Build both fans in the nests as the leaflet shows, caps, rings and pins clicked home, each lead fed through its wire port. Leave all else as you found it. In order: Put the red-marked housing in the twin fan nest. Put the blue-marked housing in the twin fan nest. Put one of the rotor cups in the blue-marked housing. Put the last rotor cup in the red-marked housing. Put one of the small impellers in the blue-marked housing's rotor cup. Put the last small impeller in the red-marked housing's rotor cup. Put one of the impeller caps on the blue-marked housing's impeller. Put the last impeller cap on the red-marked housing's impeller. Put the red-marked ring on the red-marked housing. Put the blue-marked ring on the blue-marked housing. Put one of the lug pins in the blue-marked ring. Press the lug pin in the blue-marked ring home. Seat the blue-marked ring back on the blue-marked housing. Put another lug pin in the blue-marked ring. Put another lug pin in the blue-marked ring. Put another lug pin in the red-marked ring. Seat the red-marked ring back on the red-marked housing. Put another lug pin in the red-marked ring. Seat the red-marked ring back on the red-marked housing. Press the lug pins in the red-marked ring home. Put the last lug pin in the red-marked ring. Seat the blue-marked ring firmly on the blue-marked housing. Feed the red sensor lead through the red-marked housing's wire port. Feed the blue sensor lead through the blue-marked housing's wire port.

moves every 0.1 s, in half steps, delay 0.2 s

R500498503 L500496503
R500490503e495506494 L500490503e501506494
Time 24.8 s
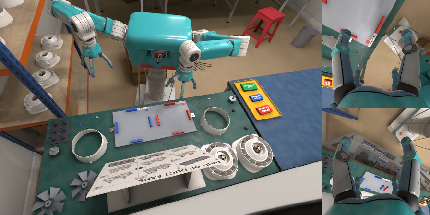C557 R427646403500600500600500496126t500427623i572500623m500572623r428500623e381606457 L536657382501600501400501504126t500573623i573500623m500427623r427500623e599614414

R500474503e489510483 L500474503e501508489
R500460503497500500500e488502479 L500460503e498500488
R500452503e491494479 L501452504e495492491
R500454503500500500500e495492478 L500456503e495488494
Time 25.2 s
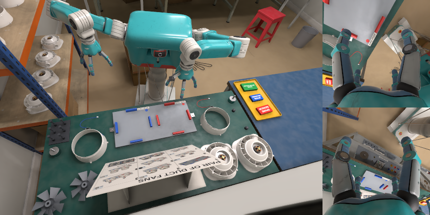C557 R427642403500600500600500496126t500427623i572500623m500572623r428500623e380607455 L536653382501600501400501504126t500573623i573500623m500427623r427500623e599615413

R500466500e497498477 L502468499e495492494
R500482500e498512478 L502482499e495506491
R500494500e499518483 L500494500e496512493
R500498500
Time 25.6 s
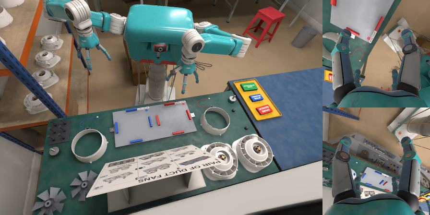C557 R427634403500600499600500496126t500427623i572500623m500572623r428500623e378606450 L537644382501600500400501504126t500573623i573500623m500427623r427500623e598613412

hold
R500494503500500500500
R500496503
R512500496
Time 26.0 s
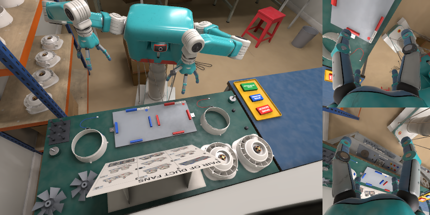C557 R427634403500600499600500496126t500427623i572500623m500572623r428500623e378609448 L536645382501600500400501504126t500573623i573500623m500427623r427500623e597615411

R528502487500498500500e519486485
R549506475500496500500e534472475
R569510464500494500500e547474459
R581512457500494500500
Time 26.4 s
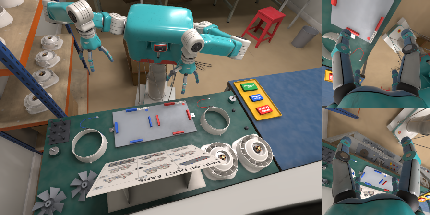C557 R431635400500600500600500497126t500427623i572500623m500572623r428500623e380607446 L536645382501600500400501504126t500573623i573500623m500427623r427500623e597615411

R586516453500494500500
R586518453500494500500
R586518453500494497500
R583520456499492498500
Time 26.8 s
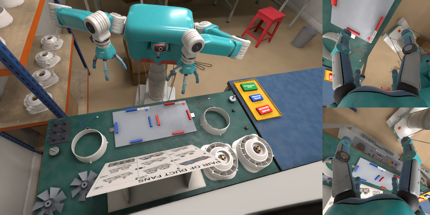C557 R449638390499600500600501501126t500427623i572500623m500572623r428500623e392604435 L536645382501600500400501504126t500573623i573500623m500427623r427500623e597614411

R580524458499492498500
R563526467
R539524481500498500500
R519516492
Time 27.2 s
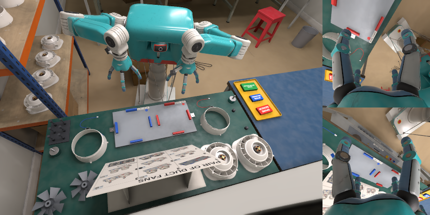C557 R465643381500600501600500506126t500427623i572500623m500572623r428500623e408605423 L536645382501600500400501504126t500573623i573500623m500427623r427500623e597614411

hold
hold
hold
hold
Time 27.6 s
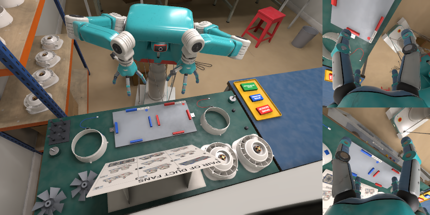C557 R471647378500600501600500507126t500427623i572500623m500572623r428500623e414607420 L536645382501600500400501504126t500573623i573500623m500427623r427500623e597614411

hold
R500494503
hold
R500494503
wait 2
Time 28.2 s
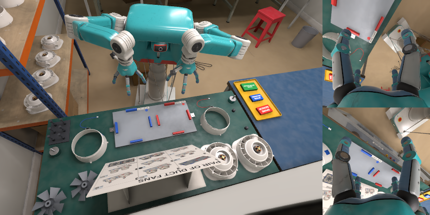C557 R471647378500600501600500507126t500427623i572500623m500572623r428500623e413607420 L536645382501600500400501504126t500573623i573500623m500427623r427500623e597614411

B500500499
B500500494
B500500489
B499500490
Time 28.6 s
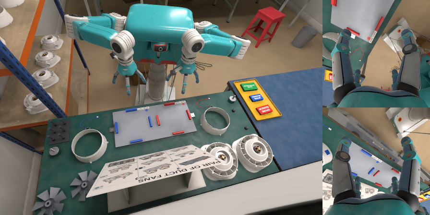C557 R470647378500600501600500507126t500427623i572500623m500572623r428500623e413607420 L536645382501600500400501504126t500573623i573500623m500427623r427500623e597614411

B499499494
B500499496
B500499496
B500498495
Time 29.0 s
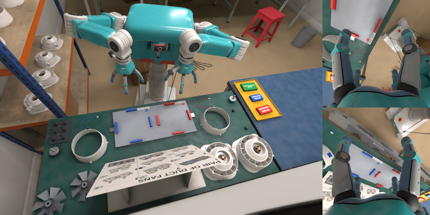C557 R468646379500600501600500505126t500427623i572500623m500572623r428500623e412607422 L534644381501600500400501506126t500573623i573500623m500427623r427500623e596614409

B500498494
B500498493
B500498491
B499497489
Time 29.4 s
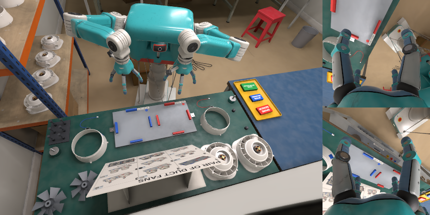C557 R466647379500600501600500503126t500427623i572500623m500572623r428500623e411607424 L532645381501600500400501508126t500573623i573500623m500427623r427500623e595614408

B499497488
B500497487
B500496486
B499495486
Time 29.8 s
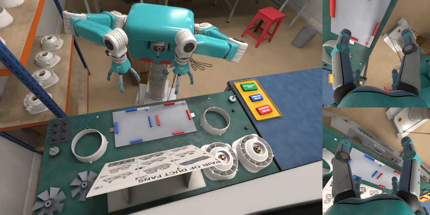C557 R463646381500600501600500500126t500427623i572500623m500572623r428500623e409607427 L529644380501600500401501511126t500573623i573500623m500427623r427500623e592614405

B499495484
B500494482
B500493482
B500493483
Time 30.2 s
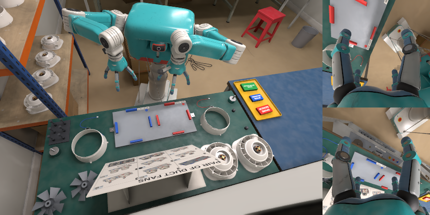C557 R458646384500600501600500496126t500427623i572500623m500572623r428500623e407607431 L524644380501600500401501515126t500573623i573500623m500427623r427500623e589614402

B501492481
B501491480
R498498501 L498498501 B502490481
B502490480
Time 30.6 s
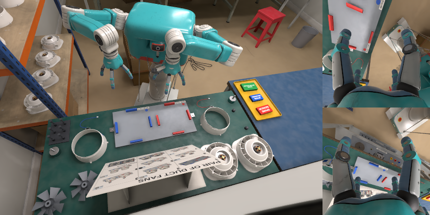C557 R453647387500600501600500491126t500427623i572500623m500572623r428500623e404607437 L519644380501600500402501520126t500573623i573500623m500427623r427500623e584614399

B502489484
B502488482
B502487483
R501498502 B502487484
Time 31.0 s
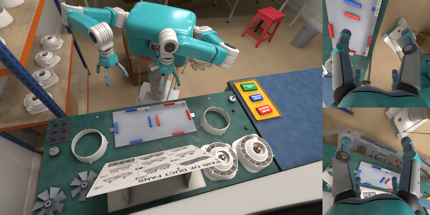C557 R448647390500600501599500485126t500427623i572500623m500572623r428500623e401607443 L513645379501600500403501526126t500573623i573500623m500427623r427500623e579614395

B502486485
B502485486
B502484487
B502484488
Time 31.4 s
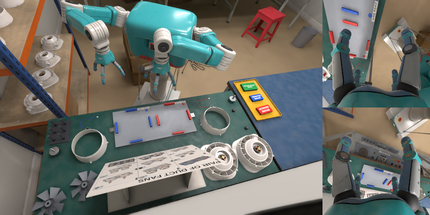C557 R443647393500600501598500480126t500427623i572500623m500572623r428500623e400607448 L508645379501600500405501530126t500573623i573500623m500427623r427500623e575614391

B501483489
B501483491
R500496503 B502482489
B502482492
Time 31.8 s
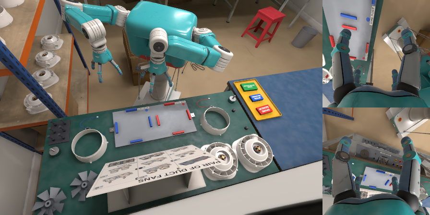C557 R440647395500600501597500478126t500427623i572500623m500572623r428500623e398607452 L504645379501600500406501533126t500573623i573500623m500427623r427500623e571614389

B502481496
B502481497
B501481499
hold
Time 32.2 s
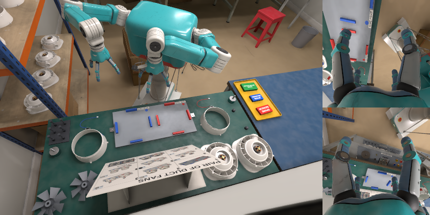C557 R438647397500600501597500475126t500427623i572500623m500572623r428500623e397607455 L501645379501600500407501536126t500573623i573500623m500427623r427500623e569614387

hold
hold
B500500500
hold
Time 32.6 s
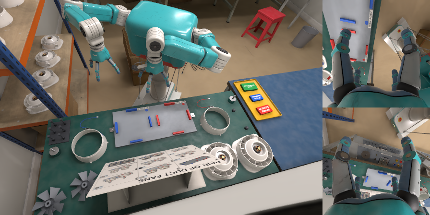C557 R438647397500600501597500475126t500427623i572500623m500572623r428500623e397607455 L501645379501600500407501536126t500573623i573500623m500427623r427500623e568614387

hold
hold
hold
hold
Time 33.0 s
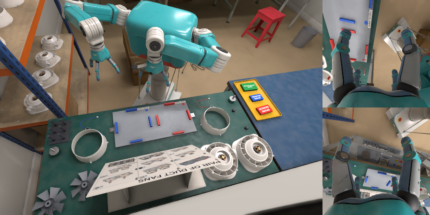C557 R437647397500600501597500475126t500427623i572500623m500572623r428500623e397607456 L501645380501600500407501536126t500573623i573500623m500427623r427500623e568614387

hold
hold
hold
hold
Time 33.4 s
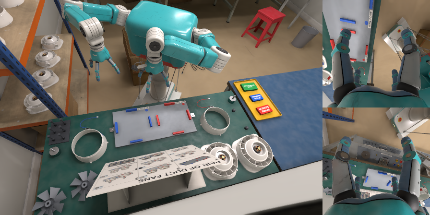C557 R437647397500600501597500475126t500427623i572500623m500572623r428500623e397607455 L501645379501600500407501536126t500573623i573500623m500427623r427500623e568614387

B500500500
hold
hold
hold
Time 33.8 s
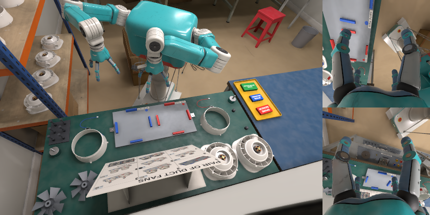C557 R437647397500600501597500475126t500427623i572500623m500572623r428500623e397607455 L501645379501600500407501536126t500573623i573500623m500427623r427500623e568614387

hold
hold
B503500493
B507500482
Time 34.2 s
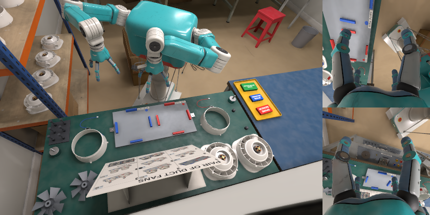C557 R437647397500600501597500475126t500427623i572500623m500572623r428500623e397607455 L501645379501600500407501536126t500573623i573500623m500427623r427500623e568614387

B511499470
L498498501 B516498460
R498498501 L497498500 B520496455
B524494451
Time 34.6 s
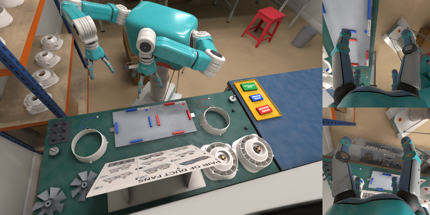C557 R429646400500600501594500467126t500427623i572500623m500572623r428500623e394607460 L491644377501600500410501544126t500573623i573500623m500427623r427500623e561614381

B527492450
R498498501 B528490451
L501498502 B529487451
B530485450
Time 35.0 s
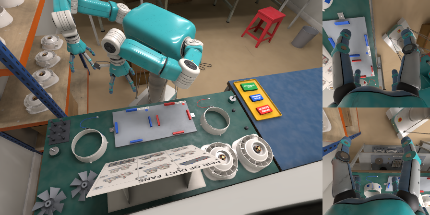C557 R408647408500600501586500450126t500427623i572500623m500572623r428500623e385607475 L465644374501600500420501560126t500573623i573500623m500427623r427500623e532614363

B528483452
B525481459
B523478468
B519476477
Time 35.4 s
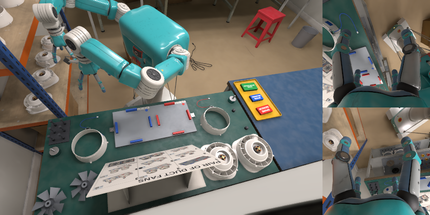C557 R384647422500600501571500430126t500427623i572500623m500572623r428500623e378607491 L430645375501600500437501577126t500573623i573500623m500427623r427500623e496615349

B514475486
R503496500 B508473498
B503472510
hold
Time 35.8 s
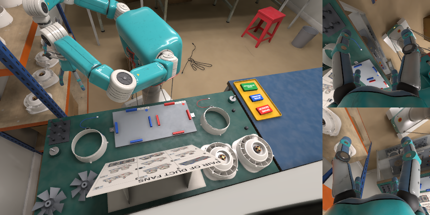C557 R371647431501600501562500421126t500427623i572500623m500572623r428500623e375607501 L411645378501600500447501585126t500573623i573500623m500427623r427500623e472615344

hold
hold
hold
hold
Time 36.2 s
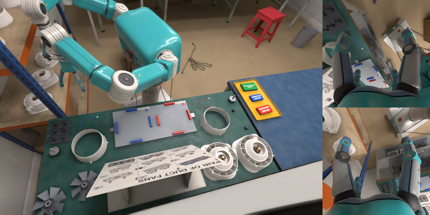C557 R372647427500600501564500423126t500427623i572500623m500572623r428500623e373607498 L414645375501600500445501583126t500573623i573500623m500427623r427500623e473614343

hold
B500500501
B501500508
B500500515
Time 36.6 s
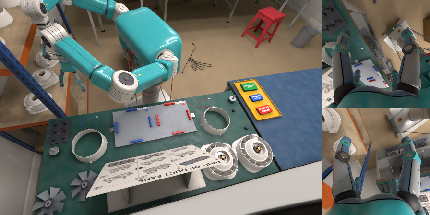C557 R372647427500600501564500423126t500427623i572500623m500572623r428500623e373607498 L413645375501600500445501583126t500573623i573500623m500427623r427500623e473614343

B500501529
R506494501 L506494501 B502501545
B504503554
B506505563
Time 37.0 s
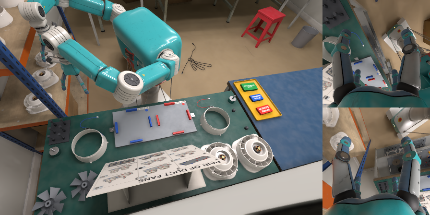C557 R373646419500600500569500428126t500427623i572500623m500572623r428500623e370607491 L419644370501600499439501579126t500573623i573500623m500427623r427500623e478614342

R500498500 L501498502 B508507569
B509510568
R502498499 B509513566
B509516560
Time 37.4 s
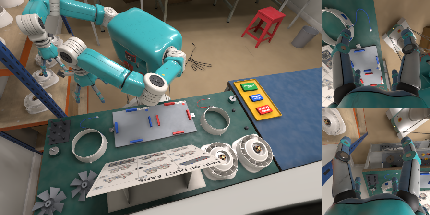C557 R383646394500600501583500444126t500427623i572500623m500572623r428500623e364607466 L437645356501600500424501565126t500573623i573500623m500427623r427500623e499615341

B509519555
B509522548
B509525540
B508527529
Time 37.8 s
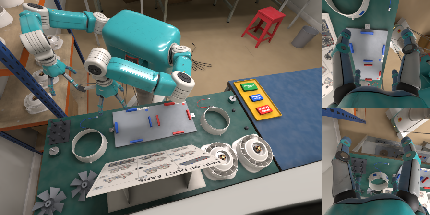C557 R398646369500600501594500465126t500427623i572500623m500572623r428500623e363607434 L460644345501600500411501545126t500573623i573500623m500427623r427500623e525615345

B506529519
R500498503 B504531509
B502532501
R499496506
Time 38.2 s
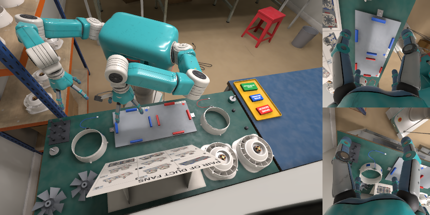C557 R408647355500600501597500478126t500427623i572500623m500572623r428500623e366607413 L473645340501600500406501533126t500573623i573500623m500427623r427500623e539615350

R500496503 L500496503
hold
hold
hold
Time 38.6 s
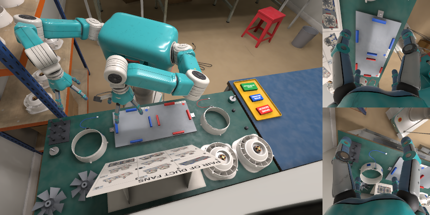C557 R408647355500600501598500478126t500427623i572500623m500572623r428500623e366607412 L472645339501600500405501533126t500573623i573500623m500427623r427500623e539614349

hold
B500500500
Lt500503499i503500499m500497499r497500499
Lt500512494i512500494m500488494r488500494
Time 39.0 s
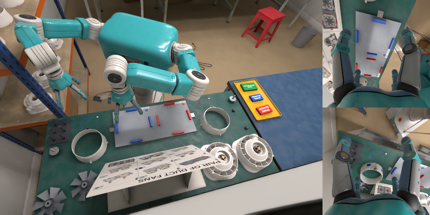C557 R408647355500600501597500478126t500427623i572500623m500572623r428500623e366607412 L472645340501600500406501533126t500573623i573500623m500427623r427500623e539614349

R504494502 L504496505t500523485i523500485m500477485r477500485
L504496505t500526480i528500479m500472479r472500479
Lt500520483i522500481m500478481r478500481
Li513500487m500487487r487500487
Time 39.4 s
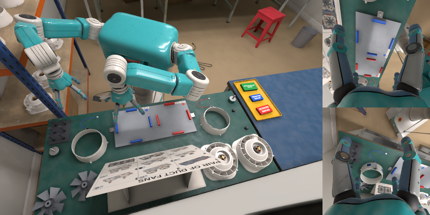C557 R408646355500600501597500477126t500427623i572500623m500572623r428500623e366607412 L472644340501600500406501533126t500589614i588500615m500412615r412500615e539614349

hold
L500496503t500502497
R498498504t500501500i499500500m500499500r501500500 L498496501t500501499i500500501m500500501r500500501
Rt500509500i491500500m500491500r509500500 L510498500500498500500t500492507i491500509m500509509r509500509
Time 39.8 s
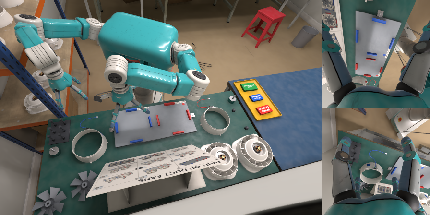C557 R408646355500600501597500478126t500427623i572500623m500572623r428500623e366607412 L472645340501600500406501533126t500604601i604500600m500396600r396500600e539615349

Rt500512500i488500500m500488500r512500500 L530500502500494500500t500489509i487500510m500513510r513500510e536486507
Rt500511500i489500500m500489500r511500500 L558502499500490500500t500488509i494500504m500505504r511500508e564472515
Rt500508499i490500499m500490499r510500499 L583504497498488501500t500496502i495500503m500505503r505500503e586476520
Rt500506500i489500500m500489500r511500500 L597506496498484501500t500499501i498500501m500502501r501500501
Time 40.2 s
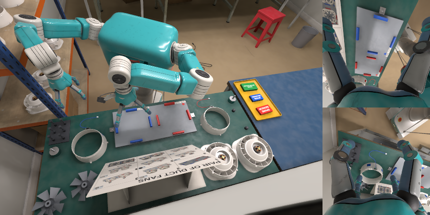C557 R408647355500600501597500478112t500437624i563500624m500563624r437500624e366607412 L477645339501600500405501530126t500596607i594500609m500406609r406500609e542613350

Rt500505500i489500500m500489500r511500500 L601508495500482500500t500500501
Rt500505500i488500500m500488500r512500500 L603508491502482499500t500501499i499500501m500501501r502500501
Rt500507500i489500500m500489500r511500500 L605506489500482500500t500495503i489500507m500510507r511500507
Rt500508500i489500500m500489500r511500500 L605508489500482500500t500500499i501500500m500501500r500500499
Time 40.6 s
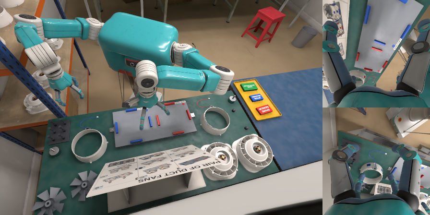C557 R408647355500600501597500478092t500445623i550500623m500550623r450500623e366607412 L498647338501600500402501518126t500593610i590500612m500409611r409500611e563611354

Rt500509500i488500500m500488500r512500500 L604508488500484500500t500498502m500499499r498500499
Rt500508500i488500500m500488500r512500500 L604508485500484500500r495500497
Rt500509500i488500500m500488500r512500500 L604508485500482500500i502500498r497500498e564502553
Rt500512500i487500500m500487500r513500500 L605508484500482500500
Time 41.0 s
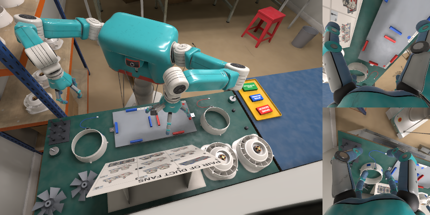C557 R408647355500600501597500478073t500453623i539500623m500539623r461500623e366607412 L518649335500600500400500506126t500592610i588500613m500412613r412500613e582614363

Rt500512500i489500500m500489500r511500500 L604508482499482498500
Rt500512500i494500500m500494500r506500500 L601508482499482498500
Rt500513500i496500500m500495500r505500500 L603508481500482500500
Rt500505498i491500497m500491497r509500497 L604508479500482500500
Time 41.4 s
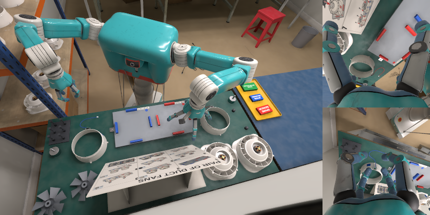C557 R408647355500600501597500478043t500468623i524500624m500524624r476500624e366607412 L544652331500600500400500491126t500591611i590500612m500410612r409500611e596616375

Rt500515493i476500488m500476488r524500488 L602510479500484500500
Rt500504499i495500498m500495498r505500498 L602510479499484498500
Rt500512496i487500493m500487493r513500493 L600510477499482498500
Rt500496504i513500506m500513506r487500506 L602510476500482500500
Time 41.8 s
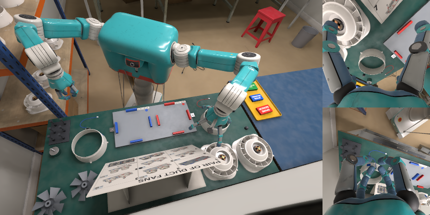C557 R408647355500600501597500478022t500478621i514500621m500514621r486500621e366607412 L564654326500600500402500479126t500591611i590500612m500410612r409500611e603617385

Ri511500505 L602510473500482500500
Rm500512505r488500505 L601510475499482498500
L599512473499482498500
L598514472500482500500
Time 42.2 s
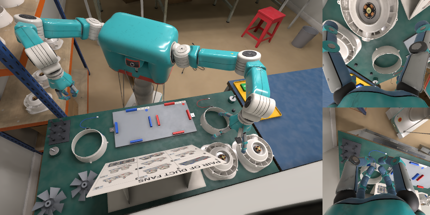C557 R408647355500600501597500478024t500481623i517500622m500517622r483500622e366607412 L589657319500600500407500464126t500591611i590500612m500410612r409500611e606618388

L598514472500484500500
L595516471499484498500
L588518472499484498500e473510455
L569518477499486498500
